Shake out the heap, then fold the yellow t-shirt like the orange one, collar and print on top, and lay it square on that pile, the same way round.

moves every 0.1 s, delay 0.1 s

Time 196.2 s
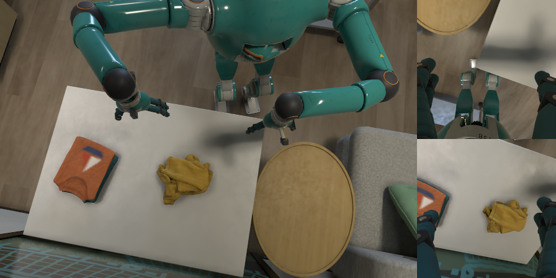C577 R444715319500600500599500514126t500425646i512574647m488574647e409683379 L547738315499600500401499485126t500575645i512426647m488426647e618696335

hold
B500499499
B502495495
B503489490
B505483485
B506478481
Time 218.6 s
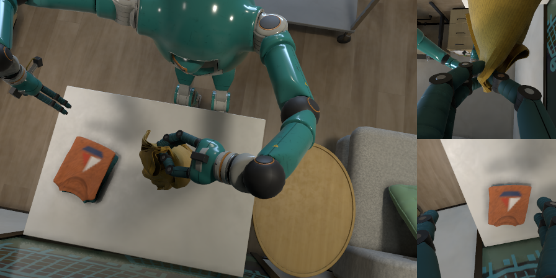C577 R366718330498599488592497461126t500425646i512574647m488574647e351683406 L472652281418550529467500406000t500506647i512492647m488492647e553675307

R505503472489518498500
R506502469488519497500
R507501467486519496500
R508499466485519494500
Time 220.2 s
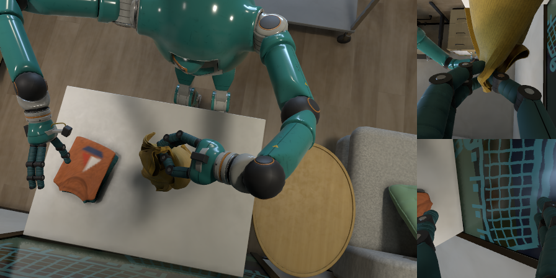C577 R388702274507552415487416448126t500425646i512574647m488574647e356675393 L472652281418550529467500406000t500506647i512492647m488492647e553675307

R510480485484501475500e503494502
R510482490486497476500e502495503
R509486496488493478500e501496504
R508491501491491479500e501496505
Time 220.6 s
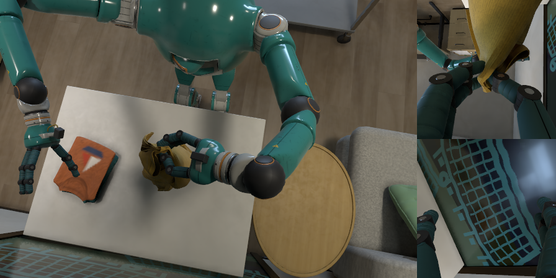C577 R393694268522528406456417465126t500425646i512574647m488574647e358672393 L472652281418550529467500406000t500506647i512492647m488492647e553674307

R509494506494488480500e501497505
R510499512498486481500e500498505
R509501516501486482500e500497506
R509505520504485483500e501497506
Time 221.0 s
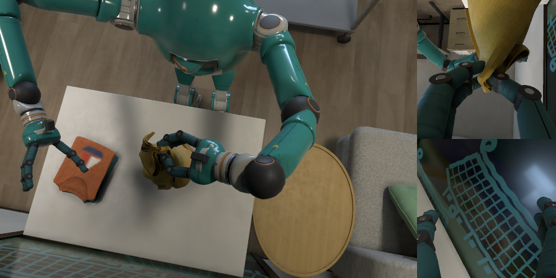C577 R397692271544513411440430461126t500425646i512574647m488574647e358670395 L472652281418550529467500406000t500506647i512492647m488492647e553675307

R509508523507484485500e501497505
R508511526509484486500
R507512528511485488500
R505514529513486489500e501497505
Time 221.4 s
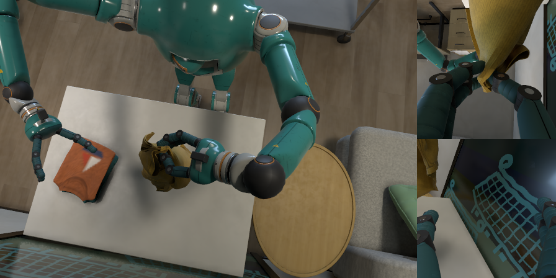C577 R401696282565510424437450440126t500425646i512574647m488574647e358669398 L472652281418550529466500406000t500506647i512492647m488492647e553674307

R504513529513486490500e500500505
R503513529514487491500e500500505
R502513528514489493500e501499504
R501511527513490494500e500499504 Lt500466476
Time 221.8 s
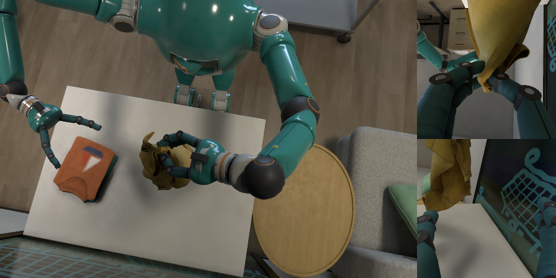C577 R403701295579513440445473421126t500425646i512574647m488574647e358669400 L472652281418550529467500406000t500506647i512492647m488492647e553675307

R500511525512491495500e500500503
R499509521511492496500e500500503
R499508518510493496500e499501502
R499506515508495497500e499500502
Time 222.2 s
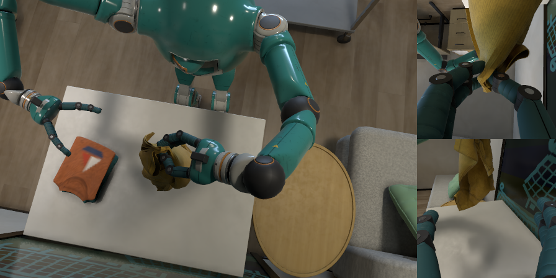C577 R403705306587516453454491412126t500425646i512574647m488574647e359668402 L472652281418550529467500406000t500506647i512492647m488492647e553675307

R499504512506496498500e500500502
R499503508504497499500e500500501
hold
hold
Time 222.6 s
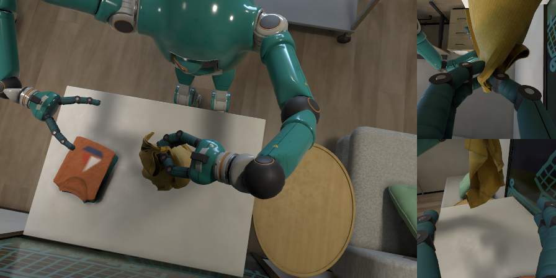C577 R403707310590517459459500409126t500425646i512574647m488574647e358668403 L472652281418550529467500406000t500506647i512492647m488492647e553675307

R500501500
hold
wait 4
R502496498500500499500t500504500i500496500m500496500
R505492497t500512500i500488500m500488500
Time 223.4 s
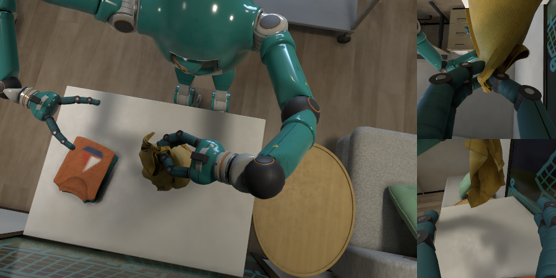C577 R403707310590517459459500409126t500425646i512574647m488574647e358668403 L472652281418550529467500406000t500506647i512492647m488492647e553674307

R508486494499500498500
R510480492499500497500t500510499i500489499m500489499
R512476490498500496500t500507500i500489500m500489500
R513474490498500496500t500506500i500489500m500489500e501499496
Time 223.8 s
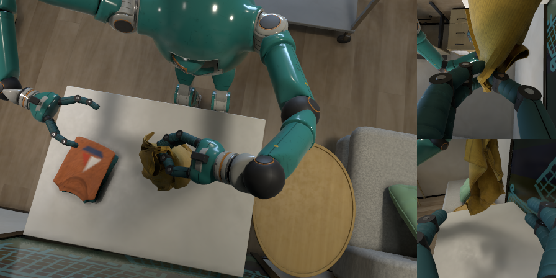C577 R406700307590514459459500409103t500439646i512559647m488559647e358669402 L472652281418550529467500406000t500506647i512492647m488492647e553674307

R514475490498500496500t500506500i500495500m500495500e505493494
R514474489498500496500t500506500i500496500m500496500e505493493
R514474489498500496500t500507500i500496500m500496500
R513475489498500495500t500500501i500496500m500496500
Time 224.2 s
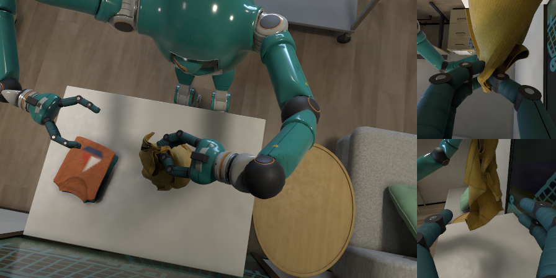C577 R412689303591507459459500409088t500446646i512551647m488551647e359667400 L472652281418550529467500406000t500506647i512492647m488492647e553674307

R513476490498500496500t500511501i500487500m500487500
R512478491498501496500t500502500i500499500m500499500
R509483493t500501499i500499500m500499500
R506490496499500498500t500498499i500505500m500505500
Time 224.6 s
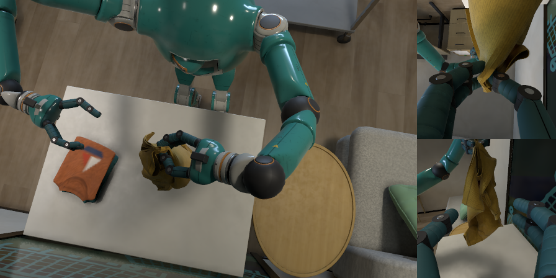C577 R417679298591501458458500409075t500452646i512544647m488544647e361665397 L472652281418550529467500406000t500506647i512492647m488492647e553674307

R503495498
hold
hold
hold
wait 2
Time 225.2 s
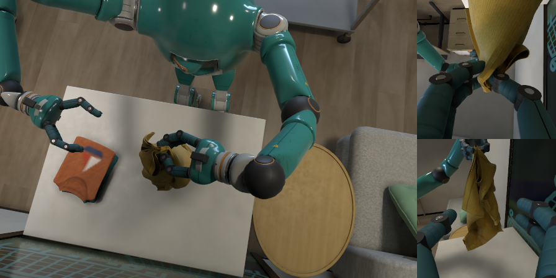C577 R418677298591500459459500409080t500451646i512548647m488548647e362664395 L472652281418550529466500406000t500506647i512492647m488492647e553674307

R503503499498501501500t500506500i500496500m500496500
R508507498496502503500t500513500i500489500m500489500
R513512496493504505500i500488500m500488500
R518516494490505506500t500510500i500488500m500488500
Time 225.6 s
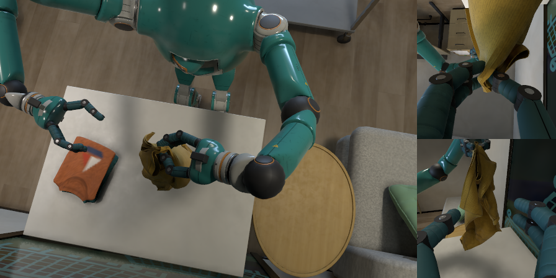C577 R421679297590501457457495410066t500459646i512542647m488542647e362664396 L472652281418550529467500406000t500506647i512492647m488492647e553674307

R521519493488505507500t500503499i500497499m500497499
R522520493488506507500t500514497i500489498m500489498
R522519493488506507500t500502500i500498500m500498500
R522520493487506508500t500513497i500489498m500489498
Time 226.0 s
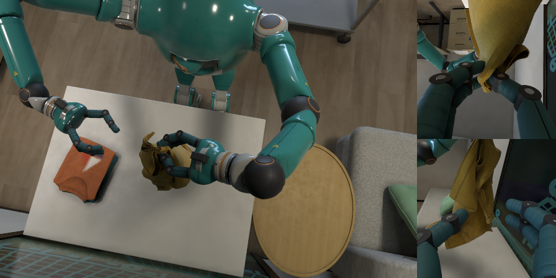C577 R430687294586501449451475416044t500470644i512531646m488531646e361667394 L472652281418550529467500406000t500506647i512492647m488492647e553674307

R522519493488506508500t500497501i500500501m500500501
R521518494489506507500
R516514496491504506500
R510510497494502504500
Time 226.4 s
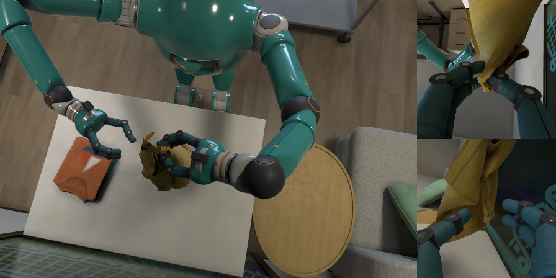C577 R439695291582500442448456427042t500470645i512529646m488529646e360669389 L472652281418550529467500406000t500506647i512492647m488492647e553674307

R505505498497501502500
hold
hold
hold
R501500498
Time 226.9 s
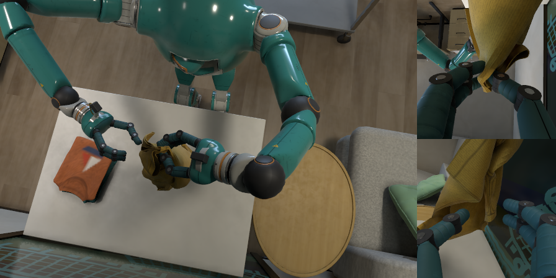C577 R440696290581500441448452429044t500468645i512530647m488530647e361669387 L472652281418550529466500406000t500506647i512492647m488492647e553674307

R502501494
R505503489
R507503486
R509502486
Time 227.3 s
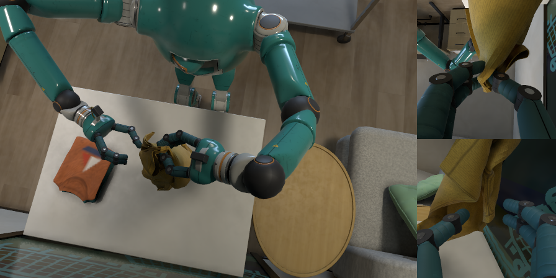C577 R442697287581500441449452429044t500468645i512530647m488530647e363668384 L472652281418550529467500406000t500506647i512492647m488492647e553674307

R510501487
R512501488
R513500488
R514499490e507501487
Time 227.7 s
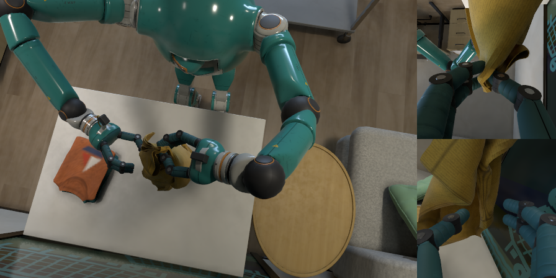C577 R447698282581500441449452429044t500468645i512530647m488530647e367666377 L472652281418550529467500406000t500506647i512492647m488492647e553674307

R514500491e503506488
R511500494e501506491
R507499496e501504494
R503499498
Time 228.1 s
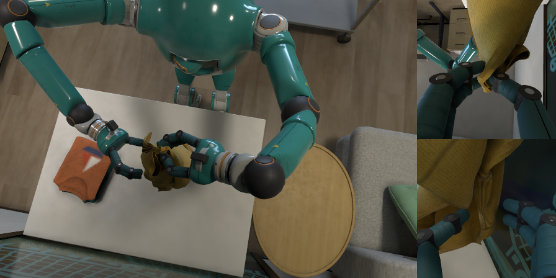C577 R452698278581500441448452429044t500468645i512530647m488530647e370667372 L472652281418550529467500406000t500506647i512492647m488492647e553674307

hold
R501500500
hold
hold
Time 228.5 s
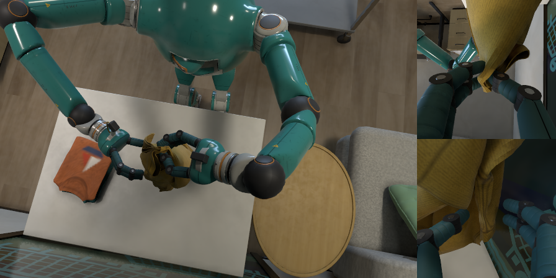C577 R452698278581500441448451429044t500468645i512530647m488530647e370667371 L472652281418550529467500406000t500506647i512492647m488492647e553674307

hold
hold
hold
hold
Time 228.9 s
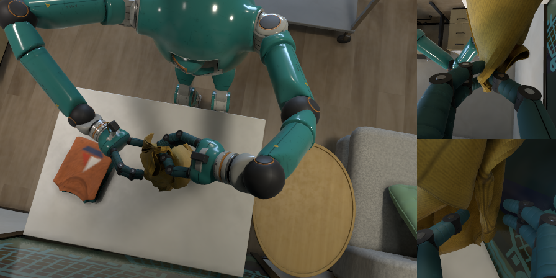C577 R452698278581500441448451429044t500468645i512530647m488530647e370667371 L472652281418550529467500406000t500506647i512492647m488492647e553674307

hold
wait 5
R500500499t500504500i500495500m500495500
R501501498
R503501497t500505500i500495500m500495500
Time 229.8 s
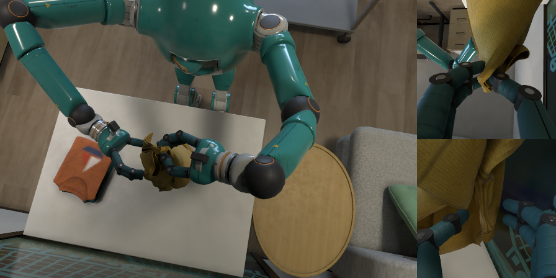C577 R452698278581500441448451429043t500469645i512529647m488529647e370667371 L472652281418550529467500406000t500506647i512492647m488492647e553674307

R503501497t500504500i500495500m500495500
R502501497t500504500i500495500m500495500
R502501498t500504500i500495500m500495500e499504497
Rt500504500i500495500m500495500
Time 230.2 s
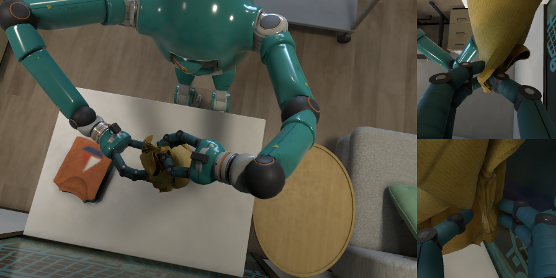C577 R453698276581500441448452429031t500475645i512523647m488523647e371667369 L472652281418550529467500406000t500506647i512492647m488492647e553674307

R500500499t500504500i500495500m500495500
Rt500504500i500495500m500495500
Rt500504500i500495500m500495500
Rt500504500i500495500m500495500
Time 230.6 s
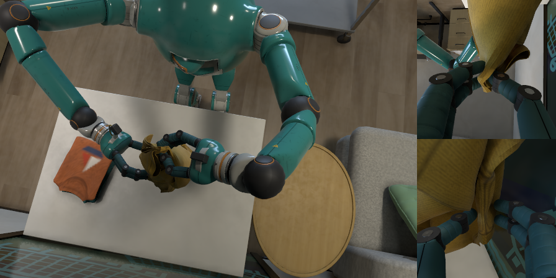C577 R454698276581500441448451429020t500479645i512517647m488517647e371668369 L472652281418550529466500406000t500506647i512492647m488492647e553674307

Rt500504500i500495500m500495500
Rt500504500i500495500m500495500
Rt500504500i500495500m500495500
Rt500504500i500495500m500495500
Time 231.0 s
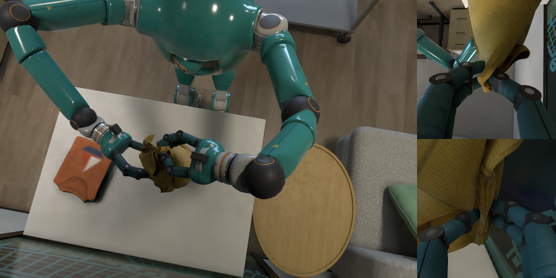C577 R454698276581500441448451429010t500484645i512511647m488511647e371668369 L472652281418550529467500406000t500506647i512492647m488492647e553674307

Rt500504501i500494500m500494500
Rt500504501i500494500m500494500
Rt500505500i500494500m500494500
Rt500506500i500495500m500495500
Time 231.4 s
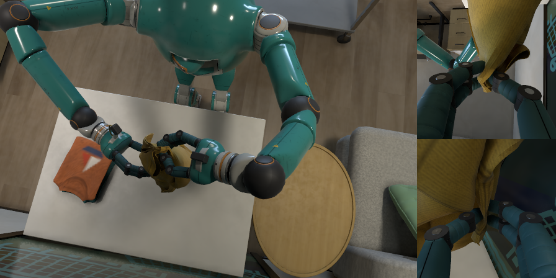C577 R454698276581500441448451429000t500489646i512505647m488505647e371668369 L472652281418550529467500406000t500506647i512492647m488492647e553674307

Rt500507499m500496499
Rt500503499
Rt500516493i500486494m500487494
Rt500527484i500478487m500478488
Rt500534477i500472482m500472483
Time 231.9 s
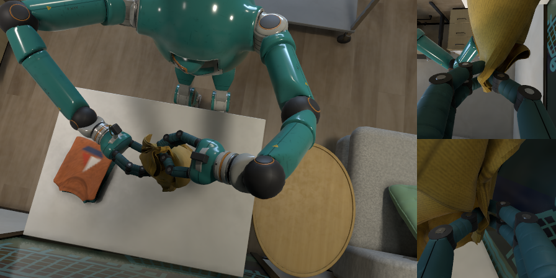C577 R454698276581500441448451429000t500490647i512504648m488503648e371668369 L472652281418550529467500406000t500506647i512492647m488492647e553674307

L502503500
L507508499
Ri500473483 L513516497
L519523497
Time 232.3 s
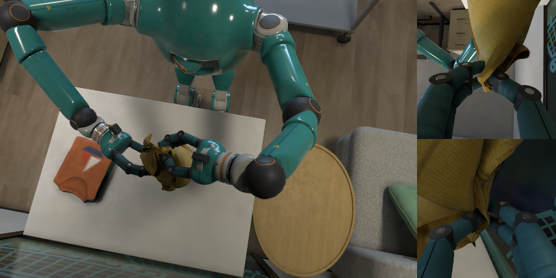C577 R454698276581500441448451429000t500492646i512503648m488501647e371668369 L473654281418550529467500406000t500506647i512492647m488492647e554676306

L523528497
R500500500 L525530496
L524530496
L523530496
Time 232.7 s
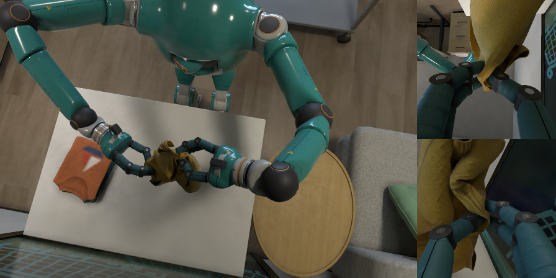C577 R454698276581500441448451429000t500492646i512503647m488501647e371668369 L482665279418550529467500406000t500506647i512492647m488492647e566685306

L521526497
L516519498
L509511499
L503505499
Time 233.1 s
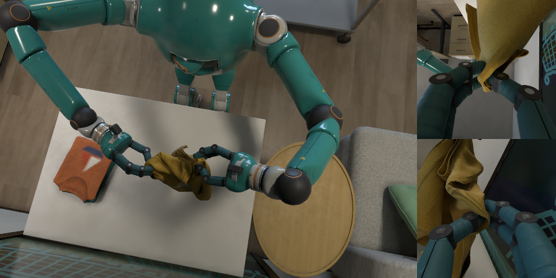C577 R454698276581500441448451429000t500492646i512503647m488501647e371668369 L491676278418550529467500406000t500506647i512492647m488492647e575693307

hold
L500500500
hold
Lt500467477i500526486m500526486
